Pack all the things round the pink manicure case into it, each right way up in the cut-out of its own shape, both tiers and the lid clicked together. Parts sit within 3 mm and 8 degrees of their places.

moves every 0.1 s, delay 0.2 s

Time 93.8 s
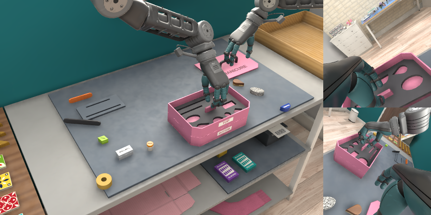C540 R570672524500600500415500447073t515503624i524591626m506591625r490540566e677611540 L538676465501600497442503581018t515470624i524437626m507437625r490460566e464581452

hold
hold
L501500499
R501500501 L502500500 B500501500
R503500502 L503500501 B500503500
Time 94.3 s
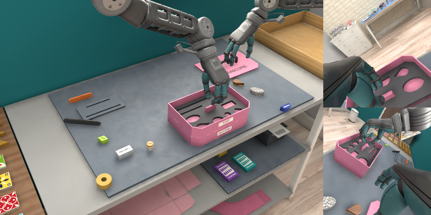C540 R570672524500600500415500447073t515503624i524591626m506591625r490540566e677611540 L538674465501600497442503581018t515470624i524437626m507437625r490460566e463579451

R504500503 L504500503 B500505500
R505500503 L505500503 B500506500
R507500503 L507500504 B500508500
R509500504e507495501 L508500505 B500509500
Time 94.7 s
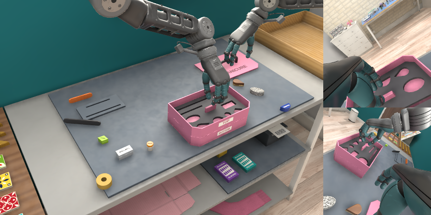C540 R570672524500600501415500447073t515503624i524591626m506591625r490540566e677611540 L539674465501600497442503581018t515470624i524437626m507437625r490460566e463580451

R509500505 L508500506 B500510500
R509500506 L509500506 B500512500
R511500508 L511500507 B500513500
R511500507 L512500507 B500514500
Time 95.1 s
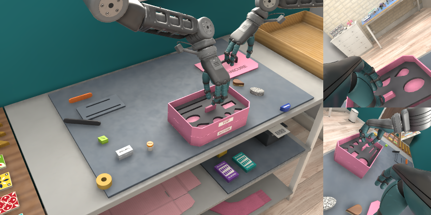C540 R570671524500600500415500447073t515503624i524591626m506591625r490540566e677609539 L539674465501600497442503581018t515470624i524437626m507437625r490460566e461583451

R513500507 L513500508 B500515500
R514500508 L514500509 B500516500
R514500509 L513500508 B500516500
R514501509 L514500509 B500516500
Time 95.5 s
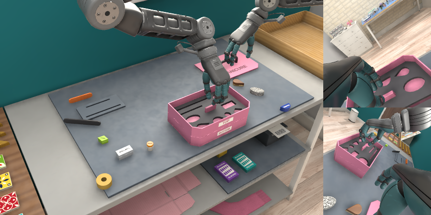C540 R570671524500600501415500447073t515503624i524591626m506591625r490540566e677606540 L539674466501600497442503581018t515470624i524437626m507437625r490460566e458588450

R515500509 L516500510 B500517500
R515500509 L515500509 B499518499
R515500509 L514500509 B499518499
R515501509 L515500508 B500518500
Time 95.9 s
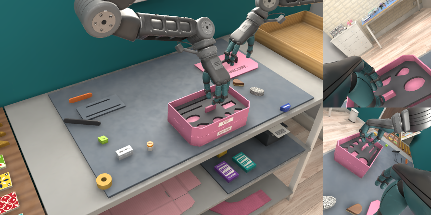C540 R570671524500600501415500447073t515503624i524591626m506591625r490540566e676602541 L539674466501600497442503581018t515470624i524437626m507437625r490460566e456593450

R515500511 L515500510 B500517500
R514500510e510488507 L515500510 B500517500
R515500507 L515500508 B500517500
R514501508 L514500508 B500516500
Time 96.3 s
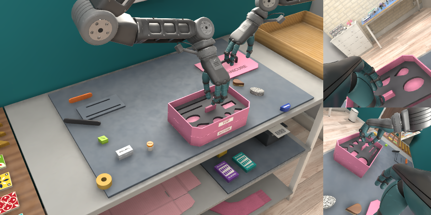C540 R570671525500600501415500447073t515503624i524591626m506591625r490540566e674596541 L538674466501600497442503581018t515470624i524437626m507437625r490460566e453599450

R513501509 L512500508 B500515500
R513500508 L513500508 B500514500
R512500507 L512499508 B500514500
R510500506 L511499507 B500513500
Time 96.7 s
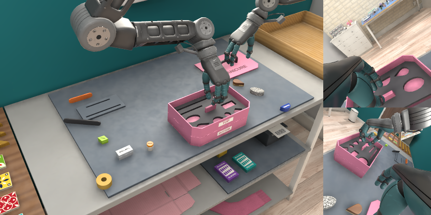C540 R570672524500600501415500447073t515503624i524591626m506591625r490540566e673591541 L539674465501600497442503581018t515470624i524437626m507437625r490460566e452603450

R509500506 L509500506 B500511500
R508500505 L508500505 B499510500
R508500505 L508500504 B500509500
R506500503 L507500503 B500507500
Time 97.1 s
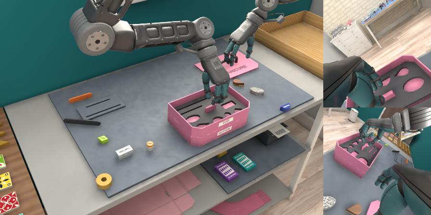C540 R570671524500600501415500447073t515503624i524591626m506591625r490540566e671587542 L538674465501600497442503581018t515470624i524437626m507437625r490460566e451607450

R504500504 L504500504 B500505500
R505500502 L504500502 B500504500
R503500501 L502500501
hold
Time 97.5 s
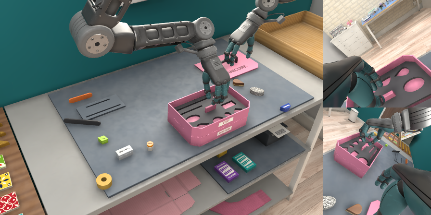C540 R570671524500600501415500447073t515503624i524591626m506591625r490540566e669584543 L539674465501600497442504581018t515470624i524437626m507437625r490460566e450608450

hold
hold
hold
L500500500
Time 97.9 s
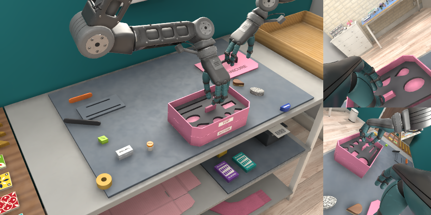C540 R570671524500600501415500447073t515503624i524591626m506591625r490540566e669583543 L539674465501600497442504581018t515470624i524437626m507437625r490460566e450609450

hold
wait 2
R508498492500492500500t500507500i500494500m500493500 Lt500507500i500493500m500493500
R516496483500483500500t500512500i500489500m500488500 L499499499t500508500i500492500m500491500
R524499476500476500500t500512500i500489500m500488500 L491495495500498500500
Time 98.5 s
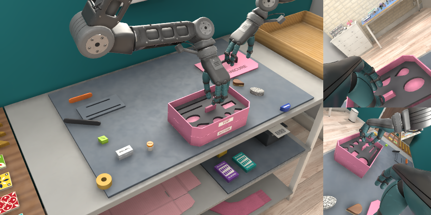C540 R570671524500600501415500447073t515503624i524591626m506591625r490540566e669583543 L539674465501600497442503581018t515470624i524437626m507437625r490460566e450609450

R526505472500472500500t500511500i500489500m500488500 L480492488500495500500
R526508471500470500500t500499500i500499500m500499500 L467493479500493500500
R525508472499470499500t500504499i500497499m500497499r500500499 L459497473501491500500
R525508473499470499500t500503500i500496500m500497500r500500501 L455500471501489500500
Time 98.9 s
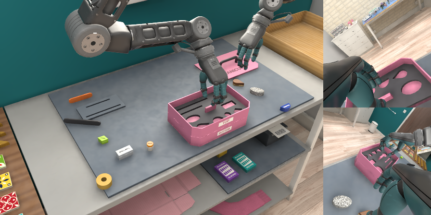C540 R579671516499600501435500424047t515515624i524578626m506578625r490540566e669580548 L535672463501600497440503580034t514477624i524429626m507428625r490460566e446606447

R524508474500469500500r500500501 L454501470501488500500
R524508474500469500500t500500501i499500500m501500500 L454501470501488500500
R524508474500470499500t500505499i499498499m500498499r500500499 L455501470501488501500
R525509474500470499500t500502500i500499500m500499500r500500499 L455502470501489501500
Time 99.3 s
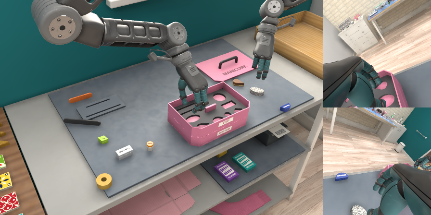C540 R589675504499600501473501404040t515519624i524574626m506574625r490540566e667583549 L518672452502600498429502570034t515477624i524429626m507428625r490460566e433587432

R526509473500470499500t500504499i500497500m500498500 L455505471501489500500
R526510472500470500500t500508499i500495500m500496500r500500497e494515485 L457511473501489500500
R526511472500471500500t500499500i501500500m500500501r500500501 L461518475500490500500
R523513476500475499500i500502500m500501500r500500501 L475523483500492500500
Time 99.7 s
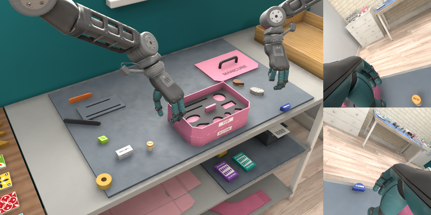C540 R599679493500600501516501401036t515522624i523572625m506572625r490540566e664589546 L499672440501600500418501557034t515477624i524429626m507428625r490460566e427564422

R516514484500481499500t500496501i500503500m500502500 L488523492500495500500
R508509492500490500500 L497515499
R503503497500496500500 L500506500
hold
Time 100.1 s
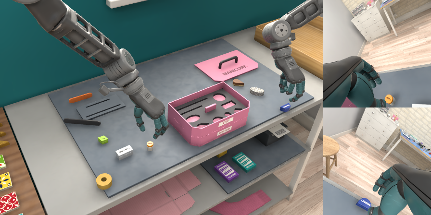C540 R608684484500600501550501413036t515522624i524572625m506572625r490540566e661595540 L488681433501600500412501547034t515477624i524429626m507428625r490460566e426560420

hold
R501512500500501500500 L500512500500499501500
R501524501 L500524500
R501529501500501499500 L500529501
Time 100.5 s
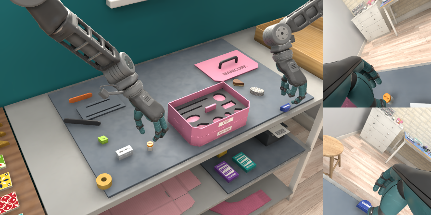C540 R609685483500600501553501415036t515522625i524572625m506572625r490540566e661595540 L488682433501600500412501547034t515477624i524429626m507428625r490460566e426561421

R500524501 L500524501
R500515500 L500514500
hold
hold
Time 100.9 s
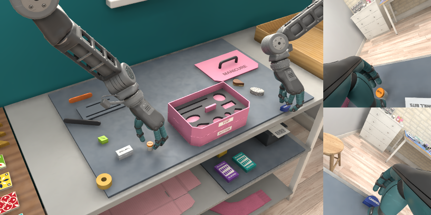C540 R609695483501600501552500414036t515522625i524573625m506572625r490540566e658599538 L487692433500600500411500546034t515477624i524429626m507428625r490460566e428569423

hold
Rt500513500i500489500m500488500 L500500500t500488500i500513500m500511500
hold
Rt500506500i500489500m500489500 Li500507499m500511500
Rm500499500 Lt501501500i500502499
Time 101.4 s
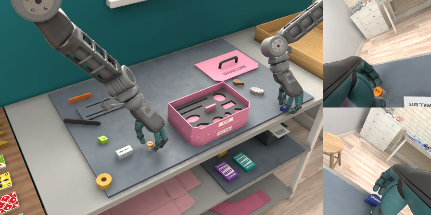C540 R609696483501600501552500414031t515524625i524570625m506570625r490540566e657599538 L488694433500600500411500546029t515475624i524431626m507430625r490460566e428570423

Rt500506498i500499499m500498499 Lt501496499i499505499m499501499
Rt501513496i499499499m500497498r500500497 Lt501491497i499507499m499502498r500500497
Rt502516495i499497498m500495497 Lt501489497
Ri499495498r500500497 Lm500503499r500500497
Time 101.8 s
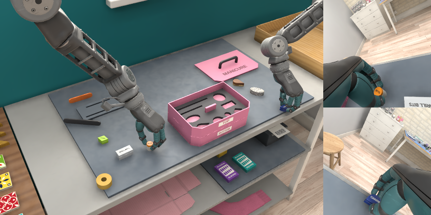C540 R609696483501600501552500414018t515529625i524562626m506562626r490540566e657599538 L488694433500600500411500546016t515470625i524440625m507439626r490460566e428570423

Rt501512497i499493498m499493497r500500497 Li499506498m500504499r500500497
R500499500r500500497 Li499507498
R500497500r500500497 L500498500t501490498r500500497
R500494500 L500494500t501490497r500499497
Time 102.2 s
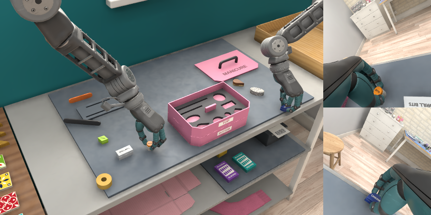C540 R609696483501600501552500414016t515532624i524563625m506563625r490540562e657599538 L488694433500600500411500546014t515468624i524440626m506438625r490460562e428570423

R500492500i499494498m500494498r500501497 L500492500t501489497
R500491500 L500491500m500504498r500499498
R500493500 L500493500r500499498
Rr500501498 L500496500
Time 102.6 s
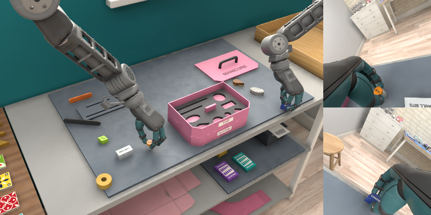C540 R609694483501600501552500414016t515532624i523563625m506562625r490541559e658599538 L488692433500600500411500546013t514468624i525441626m506439625r490459558e428569423

R500499500
Li498507498r500499499
hold
L500496500501499500500
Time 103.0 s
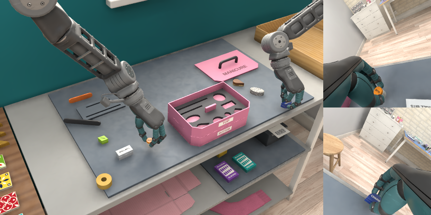C540 R609692483501600501552500414016t515532624i523563625m506562625r490542556e659598539 L488690433500600500411500546013t514468624i525441626m506439625r490458556e428567422

L500488500500497500500
L501478500500495500500
L504470501500492500500
L510467504500489500500
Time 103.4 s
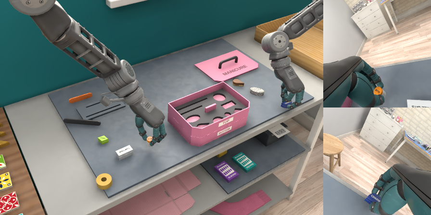C540 R609692483501600501552500414016t515532624i523563625m506562625r490542556e659598539 L488688433500600500411500545013t514468624i524441626m506439625r490457556e427565422

L519468508500487499500t501488496
L528474512500486499500i498508497m500505498
L534482515500485500500
Rt500513496r499501500 L538490516499485500500
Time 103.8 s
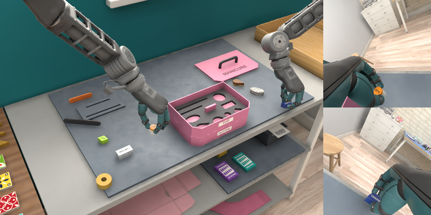C540 R609692483501600501552500414016t515532624i523563625m506562625r490542556e659598539 L492675435500600500405500532013t514468624i524441626m506439625r490457556e426555419

L540495517500484499500t502487496
L540498517500484499500
L540499517500483500500
L540500517499483500500
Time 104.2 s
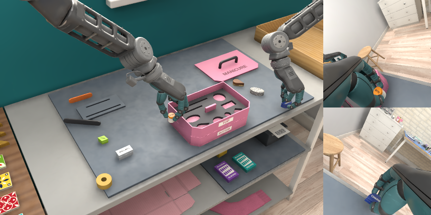C540 R609692483501600501552500414016t515532624i523563625m506563625r489543556e659598539 L506670441500600499401501511013t514468624i524441626m506439625r490457556e427558419

L540500516500483500500
L540500516500484500500
L540500516500484499500
L539501517500484499500e527530490
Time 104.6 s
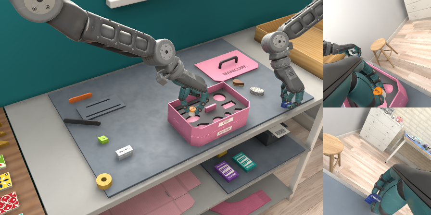C540 R609692483501600501552500414016t515532624i523563625m506563625r489543556e659598539 L523670448501600499401501487013t514468624i524441626m506439625r490457556e432570417

L539502517500484500500e531530489
L537505516500486500500
L535508515500487500500
L528513512500489500500
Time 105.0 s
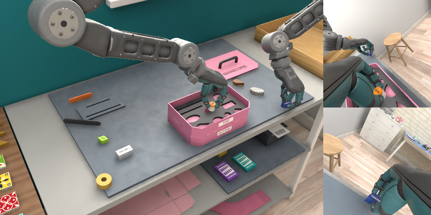C540 R609692483501600501552500414016t515532624i523563625m506563625r489543556e659598539 L539670455502600499406501466013t514468624i524441626m506439625r490457556e443583413

L520516508500491500500
L511517504500494500500
L504516502500496500500
L501511500500497500500
